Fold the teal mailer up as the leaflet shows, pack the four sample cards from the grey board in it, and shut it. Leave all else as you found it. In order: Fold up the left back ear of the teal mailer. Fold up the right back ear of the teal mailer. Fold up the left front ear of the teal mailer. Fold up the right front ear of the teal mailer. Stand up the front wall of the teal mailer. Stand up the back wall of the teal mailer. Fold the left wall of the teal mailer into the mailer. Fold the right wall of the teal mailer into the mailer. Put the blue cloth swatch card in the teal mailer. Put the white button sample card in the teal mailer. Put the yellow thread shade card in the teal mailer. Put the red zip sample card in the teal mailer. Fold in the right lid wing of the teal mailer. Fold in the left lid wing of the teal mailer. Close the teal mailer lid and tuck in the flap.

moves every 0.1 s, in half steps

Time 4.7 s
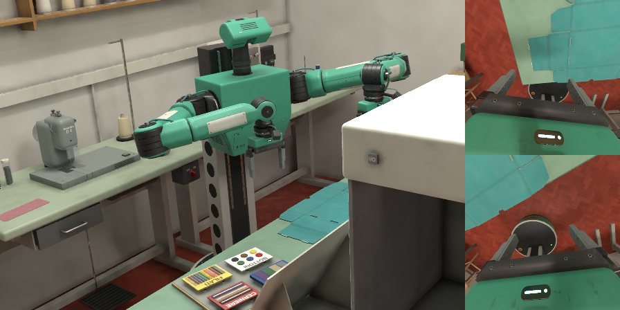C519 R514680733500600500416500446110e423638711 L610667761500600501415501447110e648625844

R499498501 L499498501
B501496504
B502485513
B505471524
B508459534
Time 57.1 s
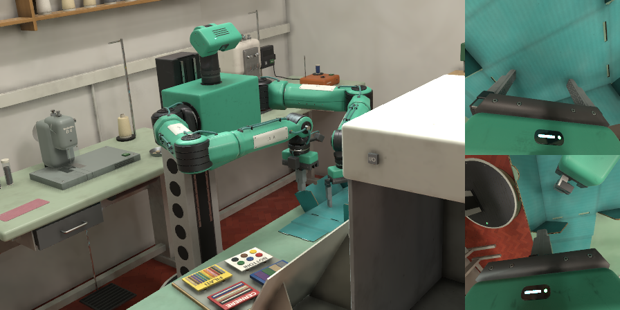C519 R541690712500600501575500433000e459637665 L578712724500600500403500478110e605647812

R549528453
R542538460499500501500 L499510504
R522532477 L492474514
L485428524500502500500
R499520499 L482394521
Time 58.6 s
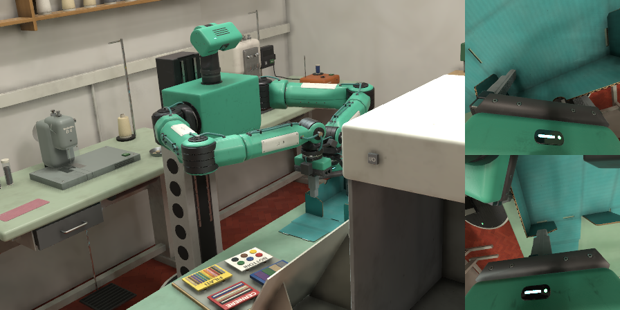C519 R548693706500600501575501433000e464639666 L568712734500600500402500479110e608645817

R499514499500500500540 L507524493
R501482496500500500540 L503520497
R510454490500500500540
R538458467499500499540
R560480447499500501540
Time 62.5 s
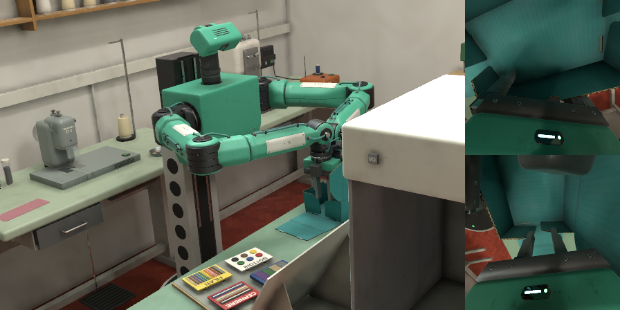C519 R556694699503600498575496433027e467640668 L568705734502600500404502474110e608643817

R494530503504500507507 L504400518500480503500e506446520
R496530501 L531426537499478501500
R497532500 L558456552499478501500
R499532499 L574480562500480503500
L578488563501482501500
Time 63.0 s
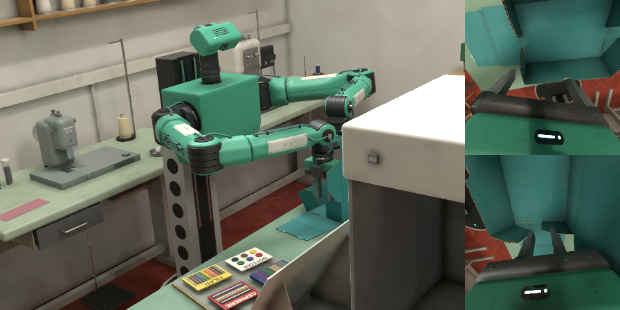C519 R556694699502600498575498434033e468640668 L579688746500600499411500455110e612635832

L580494564500482500500e515496588
L580498562500482500500
L584508554501482499500
L588516545501482499500
L592522540500480500500
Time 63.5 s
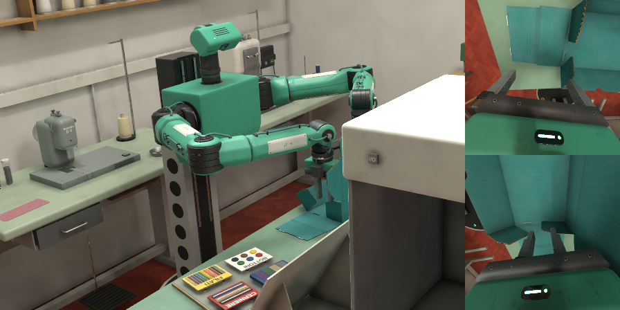C519 R556694699502600498575497434033e468640668 L602689762500600500420500440110e615636854

L588528539500480500460e500514548
L578542538501482499460e499516538
L567560535501482499460e499524533
L550578529500484500460e499530527
L531584522500488500460
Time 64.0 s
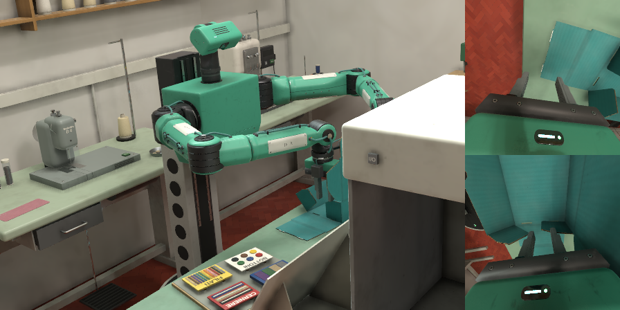C519 R556694699502600498575497433033e468640668 L622703773500600500432500427047e615642865

L514564511500492500460
L501534499500498500471
L489512486
L480502478
L481502479
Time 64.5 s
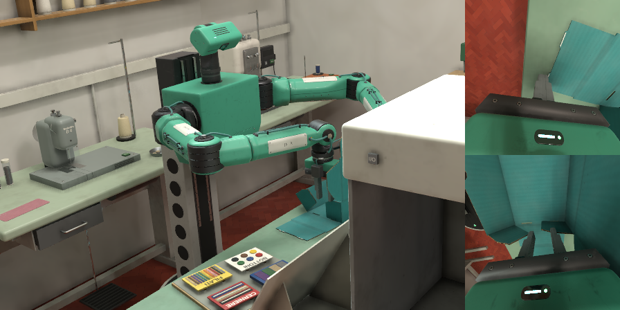C519 R556694699501600498575497433033e468640668 L623712774500600501434501425000e615646864

hold
L487502485
hold
R500528500 L487502482496500501500
R499528496 L487502479 B499501499
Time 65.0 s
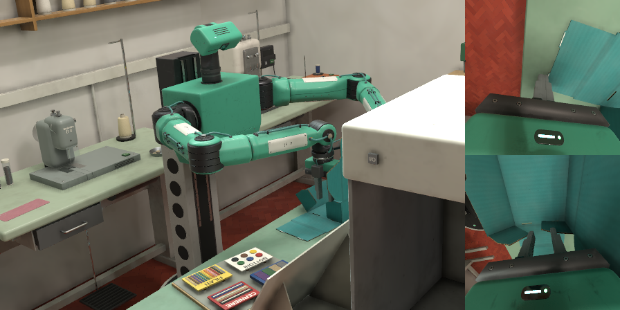C519 R556694698501600497574497433034e468640668 L622712773501600502434502425000e615646863

R499530490 L488502472 B496504500
R500530486 L490502468 B493506500
R500530483 L490502465 B492508500
R498530482 L488502463 B492508500
R498530484 L488502466 B493507500
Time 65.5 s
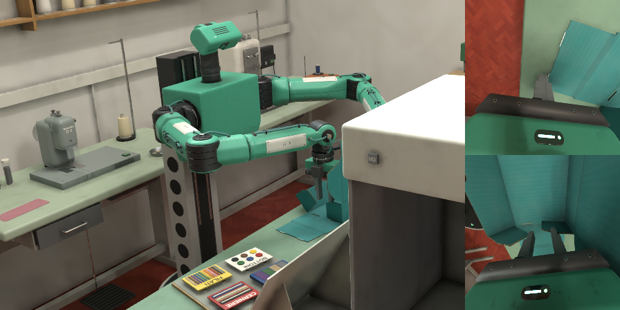C519 R556694698502600497574497433034e466640672 L622712773501600502434502425000e615646863

R497530489 L490502470 B495506500
L488502477 B497503500
hold
hold
R496532504 L487496490496500501540
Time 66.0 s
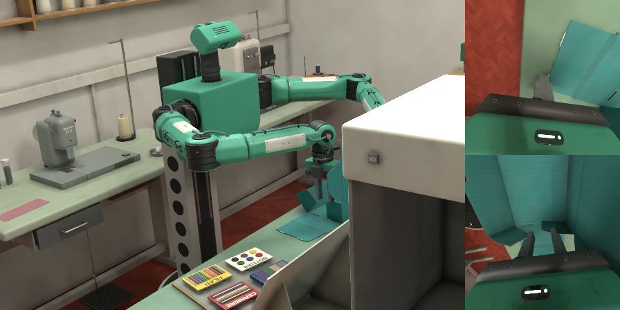C519 R556694698502600497574496433034e465640674 L622712773501600502434502425000e615646863

R496542507510496507500 L484474504484502496540
R493554510514494508500 L473450519473504488540
R494556517 L438448515470506482540
R496558516 L408466511473504482540
L410474521476502482538
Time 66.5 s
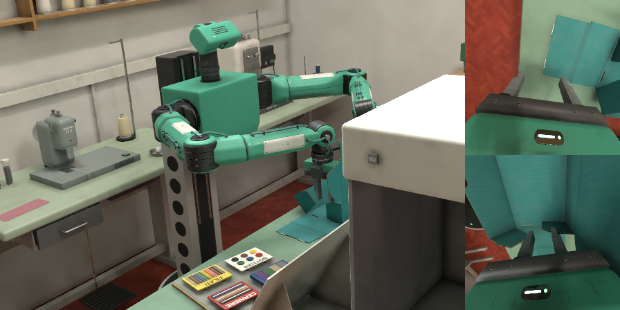C519 R556694697503600498574497433035e465641674 L611703777515597483432498427080e613644878

L410476523477504480500e492496545
L407478512477504478500e496496518
Re511530503 L405482497477504478500e501504490
R497556511 L409490475476504479500e510514456
R500558508513496510490 L413496457476504479500e513520421
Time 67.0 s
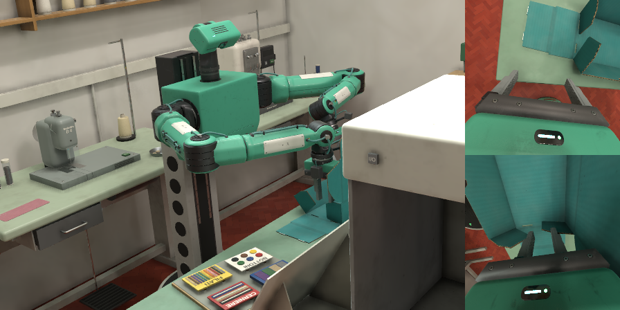C519 R556694697503600498574497433034e465641674 L585697778535585460429497430100e613645879

R503558506 L417500444479504479500e512526388
R506558503511496511482 L422502437479504479500e505532373
L422504437477504478500e492542363
L422502437477502478500e480540354
L423504433481502482500e468538356
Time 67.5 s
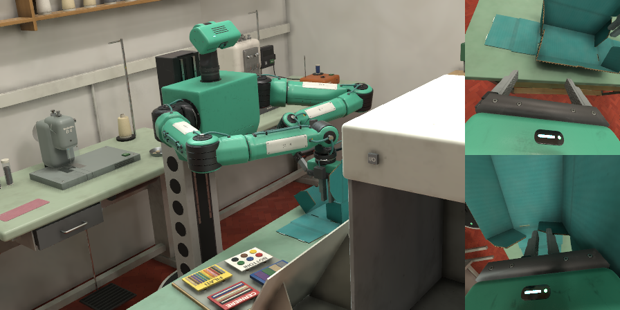C519 R558694696501600499574498433017e467641674 L562697762550565443426498433100e612655843

L426508430486502486500e456536365
R496558516510496507500 L430512428491502492500e452530380
L440514424e451524399
L472516420e464512434
L506516419e480502466
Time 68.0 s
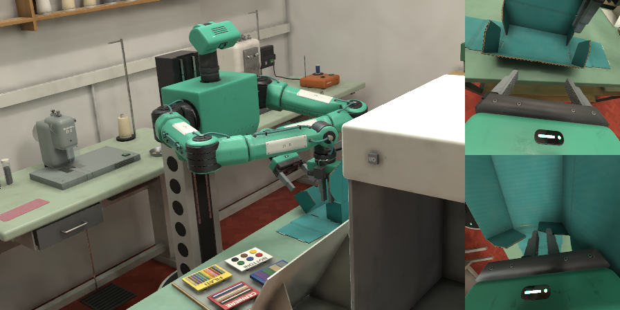C519 R558694696502600499575498433017e467641674 L546701740554557438425498434100e600662813

L524508439e496494490
L528498460e506486503
L531492471
L529490473
L525492477
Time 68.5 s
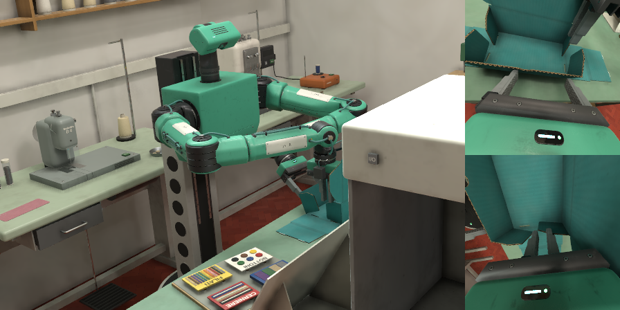C519 R558694696502600499575498433017e466641674 L552700728554557438425498434100e600660812

L521494481
R490558518 L514498486
R486558523510496510509 L510500490
R485558524
R486558523510496507509 L504500499
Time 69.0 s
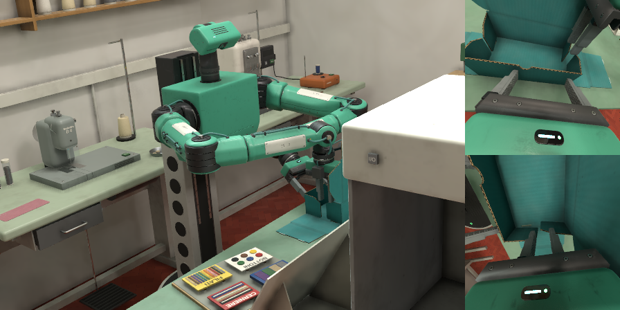C519 R557694697502600498575497434028e466641674 L555699725554558438425498434100e601659813

hold
hold
hold
R493538510
R493522507
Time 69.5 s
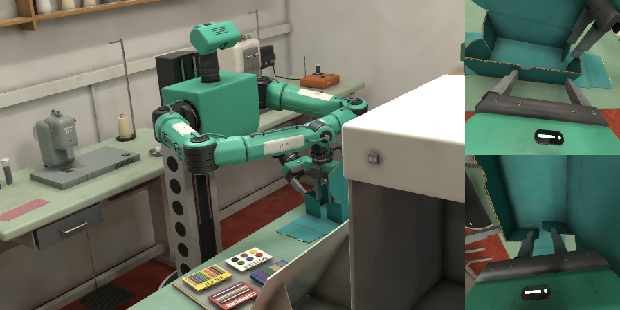C519 R556694697502600499575498434035e465642674 L555700725554558438425498434100e601659813

R492518503511492511500
R489520503509488508500
R487520502506488506500e501506499
R489522500504488507500e500506500
R489528500e504512501
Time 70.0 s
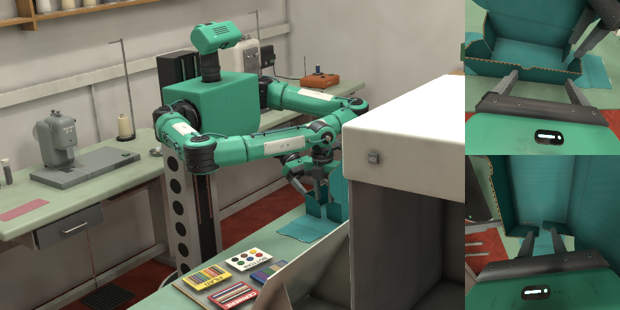C519 R555693697501600501581500441035e464641674 L555699725553558438425498434100e601659813

R489538503e504516501
R489548503
R487556504504500507500
R487558504
hold
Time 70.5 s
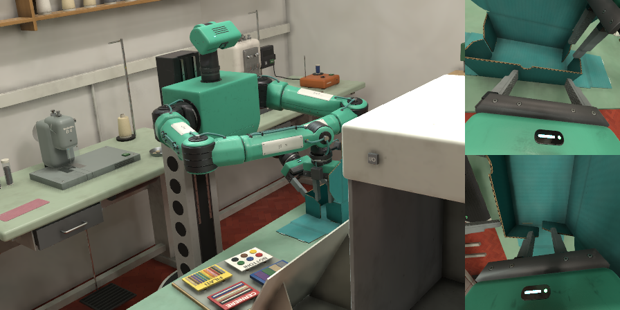C519 R555694697503600500581497442035e463641673 L555699726553557438425498434100e601659813

hold
R492556503
R497556503507500513491
R500556500507498513500
R497556503507494513490
R496556501507490510500
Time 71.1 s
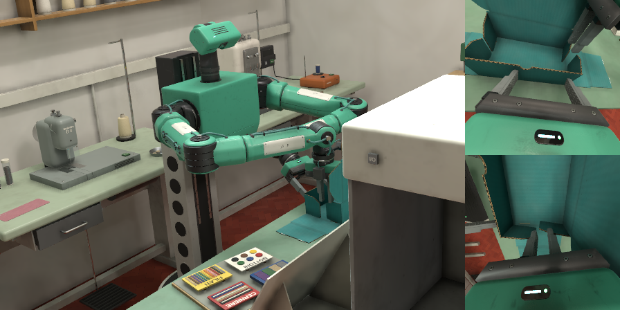C519 R557694696503600500582497443019e465641674 L555699726553557438425498434100e601659813

R490556507509488511500
R489556509
R486556511506496511506
R482556513
R483556511507498510509
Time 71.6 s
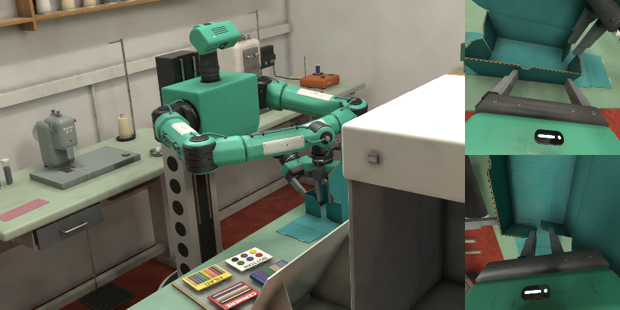C519 R556694696503600499584497446027e464641674 L555699726553557438425498434100e601659813

R486554511
hold
hold
R490554507509488511500
R492554506509480511503
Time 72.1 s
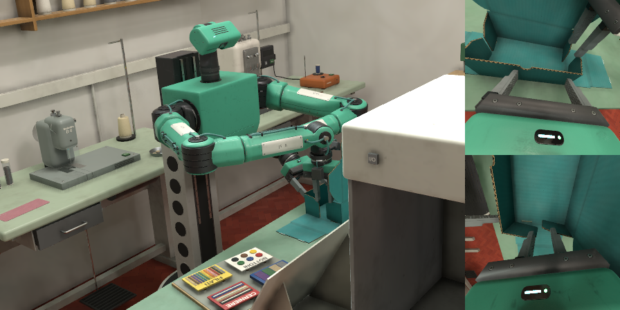C519 R555694696503600500587497451034e463642673 L555699726554558438425498434100e601659813

R490554507509484511500
R489554509507492510507
hold
R492554509
R492554509506498511500
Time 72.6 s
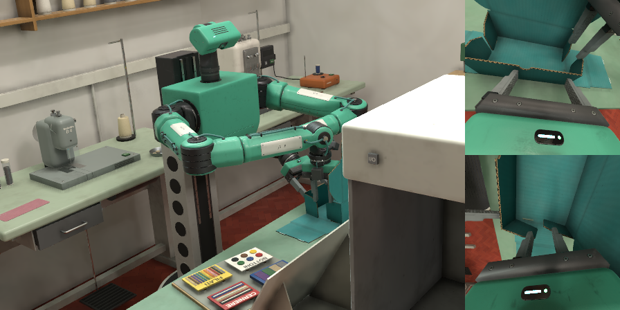C519 R554694696503600500589498455039e463642673 L555699726554558438425498433100e601659813

hold
hold
L500494537509502508460e517486525
R492554509507500510500 L505486575519502515460
R493554510507506510500 L532486585523502520460
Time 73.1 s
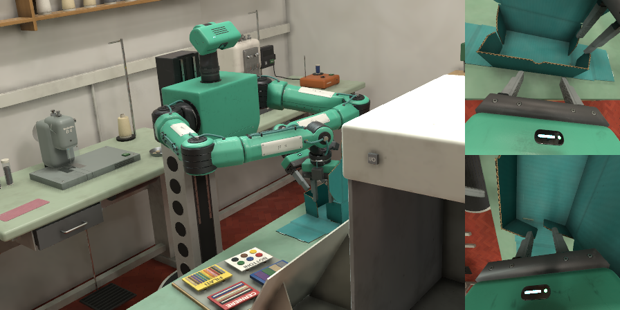C519 R554694697502600500589498455040e463642673 L556697736548567443425498434066e604657818

R494554511507514510500 L561488577523500520460
R494554511507520510500 L576488574521500518460e542470617
R494554511506520508500 L578490571521500518462e531468614
R492556511506520508500 L581496566524500518500e524478613
R492556511506520508500 L585502559524500518500e515480605
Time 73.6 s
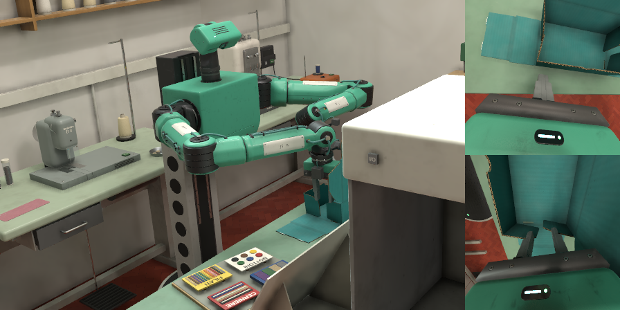C519 R555694697501600501581500442038e464642674 L577695756534585460425499434000e614650849

R490556510506514508500 L588504553521498518500e508480595
L588508550521498518500
R487556507506504506500 L591510544521500518500
L594512536521500518500
L595518518523500517500
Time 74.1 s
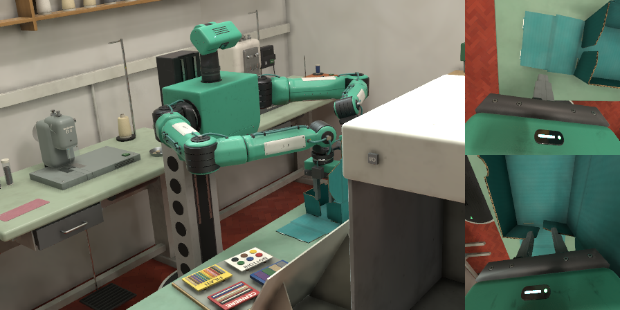C519 R556694698500600501580500439038e465642674 L603698769518596478426498433000e614647870

L595524498523500517500
L595528484523498517500
L593532479521498515500e502500446
L580542481517500514500
L566548484513500510500
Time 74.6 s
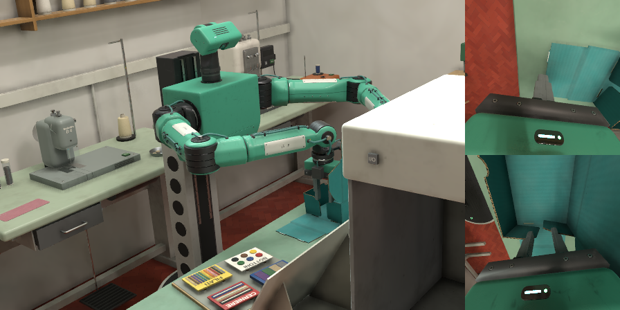C519 R556694698500600501579501439038e465642674 L627708766501600497426499433000e615649860

L537532491510500504500
L510512496
hold
hold
hold
hold
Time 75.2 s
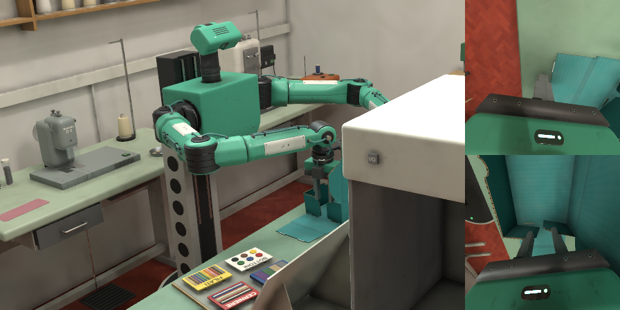C519 R556694698500600501579501439038e465642674 L630711765500600500426500433000e614650856

L499500496
hold
hold
hold
L494512503500498500500
L490522504
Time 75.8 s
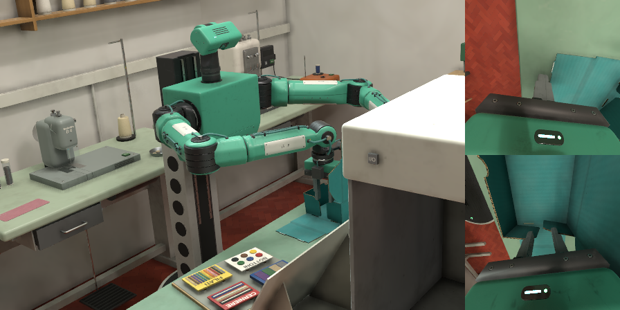C519 R556694698500600501579501439038e465642674 L630712765500600500427500432000e614651856

L483514494
L476506482
L477506483
L490506490
hold
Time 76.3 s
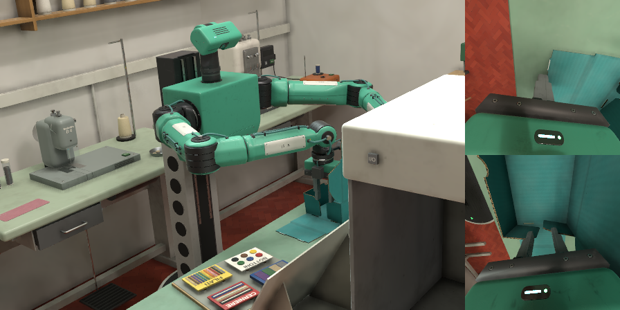C519 R556694698500600501579501439038e465642674 L627712764501600500427501432000e614651855

hold
L493496493500504503500
L493486493497506506500
L491476492489506514500
L490474490480504523500
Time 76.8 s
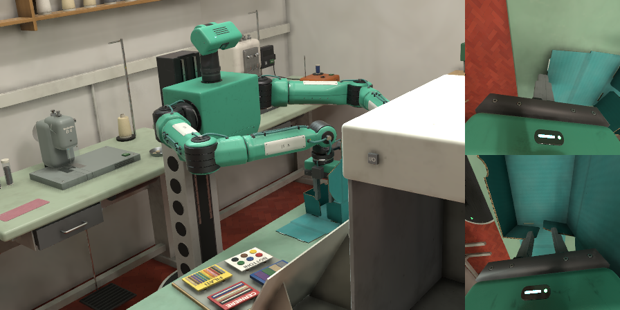C519 R556694698500600501579501439038e465642674 L627709764494600495425493434000e614651857

L489476489475502529500
L489478489475500529500
L489480489475500529500e497514528
L489482489475502529500e497514523
R487556507 L487484487475502529500
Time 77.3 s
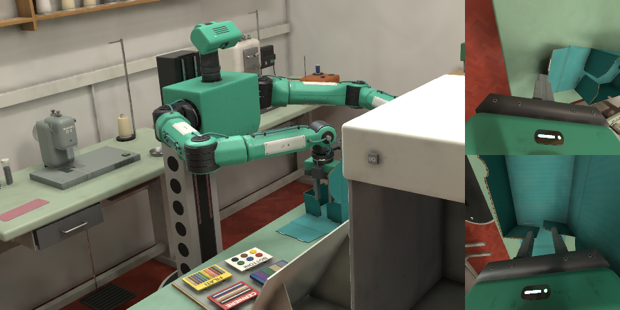C519 R556694698500600501579501439038e465642674 L625704762469591473431459440000e614655865

L487488487476500530500
L481492485476500530500
L476494479476500527500
L467478473486500517500
L457460464494500506500
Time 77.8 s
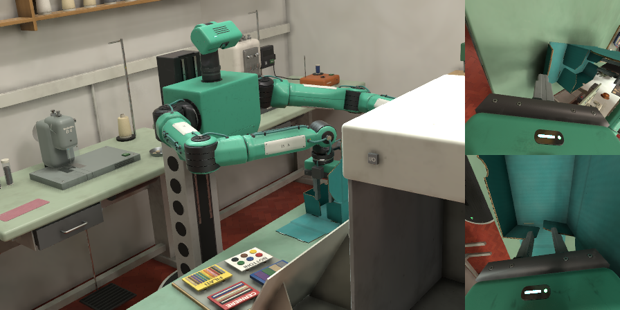C519 R556694698500600501579501439038e465641674 L621698758452577457442436449000e613661868

L446446452491492494500
L443440450483482486532e503480511
L447456454480478483500e502484518
L456480457480478483540e499498518
L461500459479478485537e499502513
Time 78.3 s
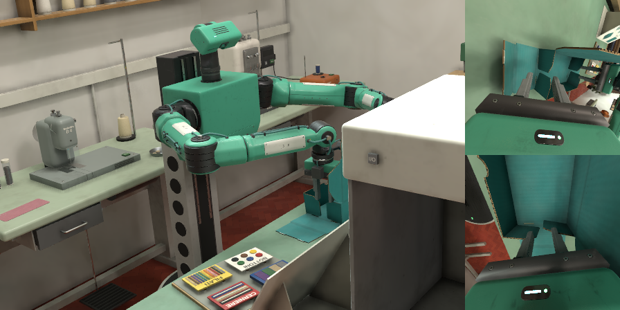C519 R555694698500600501579501439038e465642674 L607688745473574438442436449051e613657870

L466506464477476483529e497508514
L467508465479476482500e497512506
R487556507504502504486 L466510464480478483500e499512496
R487560507 L467516465481480482500e498516484
R500500497500500500505 L501498501501502501494e500500500
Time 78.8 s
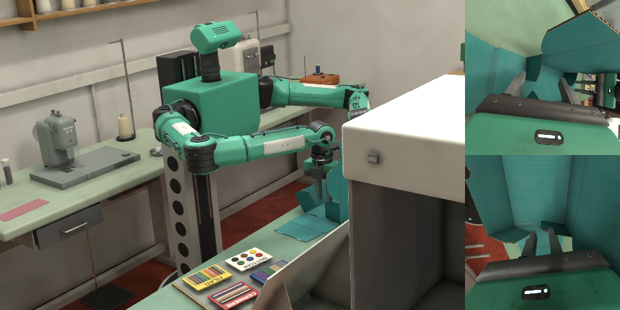C519 R555694698502600500579499439025e464641674 L599691737497565424442437449070e613660870

L516492515510510510500
R500504500
hold
hold
R499508499501500501493 L480476528503498486536
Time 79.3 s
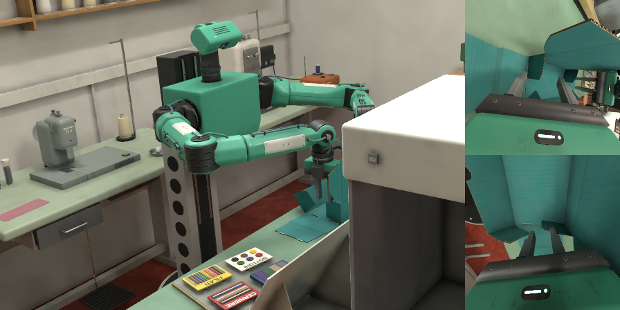C519 R556693697501600501579500439030e464641674 L601689739493567427442437448064e613659871

L458456554505494472500
L438462560505492466500
R497504500501500501507 L428484556507492467500
R500504497 L421498552507494467500
R503506494500502503491 L418506549507494467500e503500472
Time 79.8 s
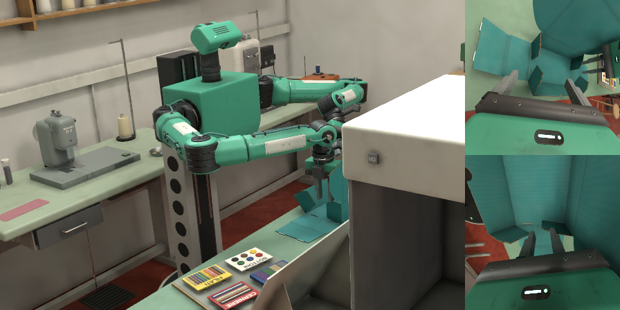C519 R556693697501600501579500439031e465641674 L583682755519569430429461441100e613654876

R501510496 L418514535507492467500e505502438
R499514499 L420520516508492466500
R497520500 L422530494508492466500
R497526500 L425538474507492467500
R497526500 L428544460507494467500e467534336
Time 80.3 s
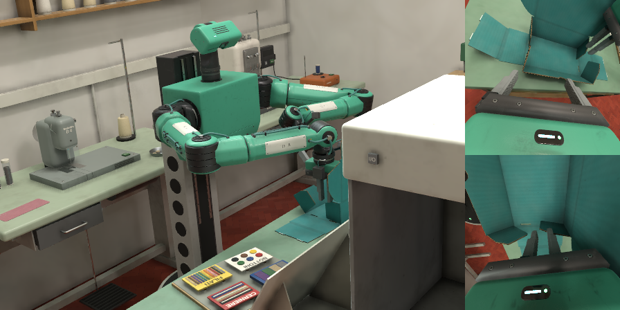C519 R556694697501600500579499438020e465641674 L562689754546563437425488434100e612658847

L430544451505494469500e455528341
L433544445504494479500e445534362
L437544441e447534394
L457542435500500497500e458524428
L481536434
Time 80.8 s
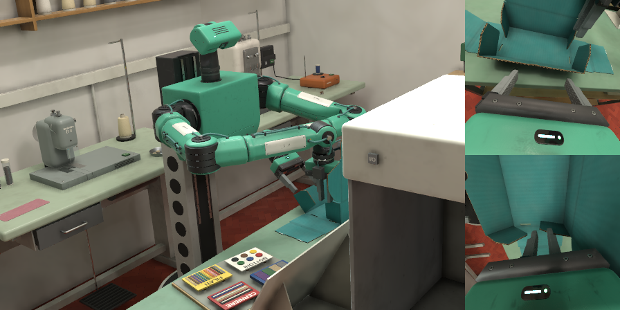C519 R556694697501600500579499438020e465641674 L546701738556557440427500432100e599666813

L505518446
L521500462
L527492473
L525492474e510482507
L522492477e507482504
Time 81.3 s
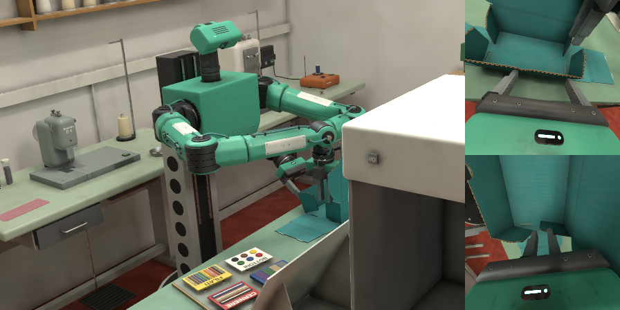C519 R556694697501600500579499438020e465641674 L552701728556557440427500432100e598665811

L520494480e506492506
L514496486
L508498491
hold
hold
hold
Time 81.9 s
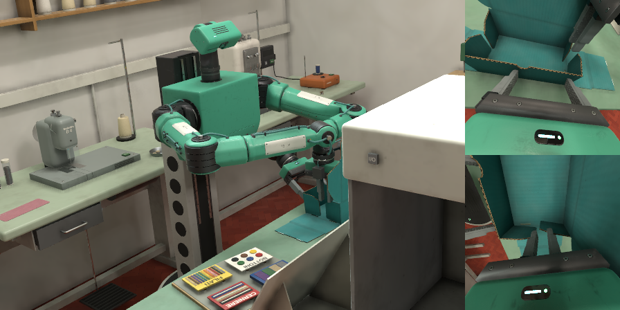C519 R556694697501600500579499438020e465641674 L554701726556557440427500432100e599664812

L504500496
R496522501 L507500493
R496512501
R496502501503498506513 L503500497
R492502506
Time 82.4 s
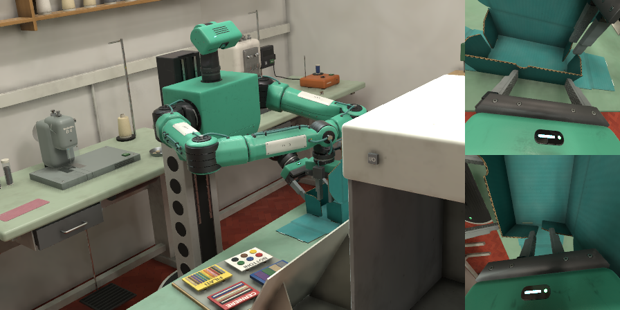C519 R556693697500600500579500439033e465641674 L555701725556557440427500432100e599664812

R487502510501500501523
R485504513
R486514517503500503506
R490516516
R492524517
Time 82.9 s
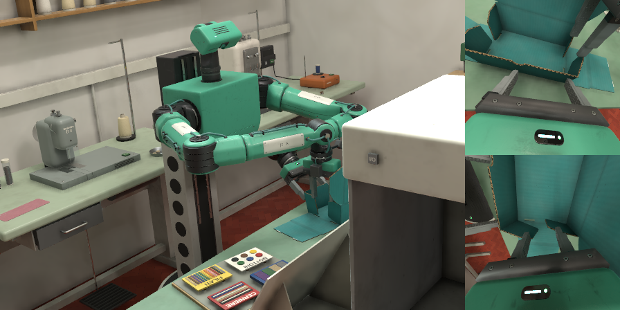C519 R554692697500600500579499439053e464641673 L554701725554558439425501434100e599664812

R492532517
R493540516
R493542516
hold
hold
R494540511504504501494
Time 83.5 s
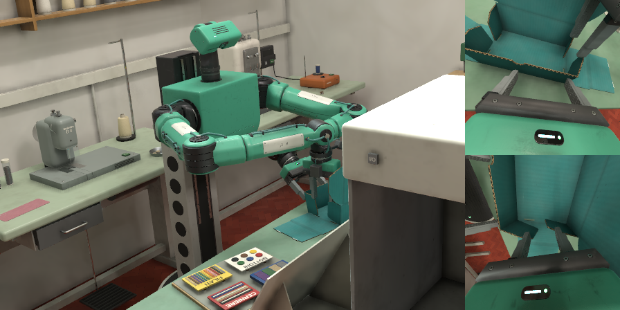C519 R554692697500600499579499439052e464641673 L554701725555558439425501433100e599664812

R497538506503506500484
R500538503501508499500
R499530499500510500492
R500532497500512500500
R497532497500512500500
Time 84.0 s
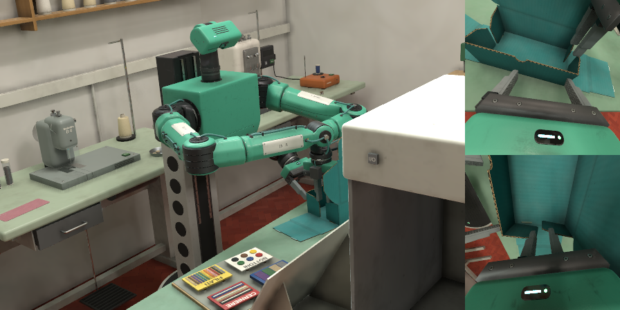C519 R555694697503600497575496435026e464642673 L555701725556557440427500432100e599664812

R497532497500510500500
R496532496500508503500
hold
hold
L509492540504506513460
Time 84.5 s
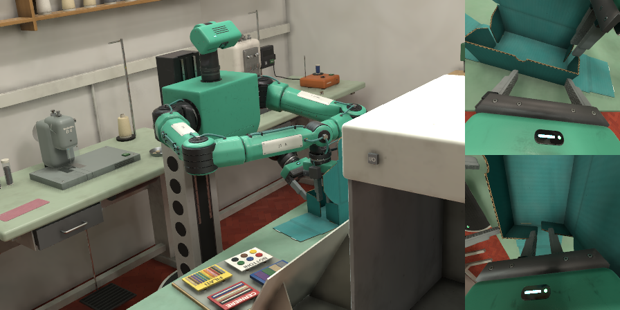C519 R555694697505600495573494432025e463642673 L555701726554558440426499433100e599664812

L523482579509510525460e553486600
L550482583509512528460e559478631
L570486569509512528460e552474647
L581488563509512528460
L583488562509512528466
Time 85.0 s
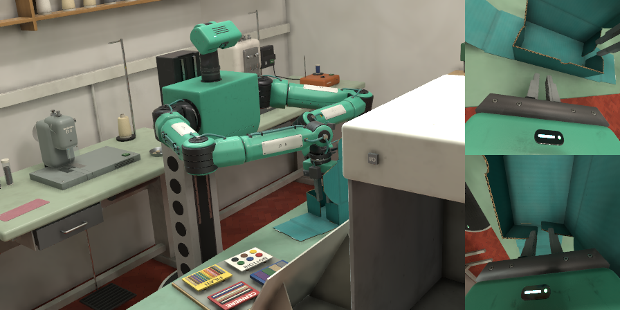C519 R555694697505600495573494431025e463642673 L572697747530575440421484441004e612659847

L583492559509512528500
L583494556507512527500e500468629
L585498553509512525500
L588500550509510525500
L590504549507510527500
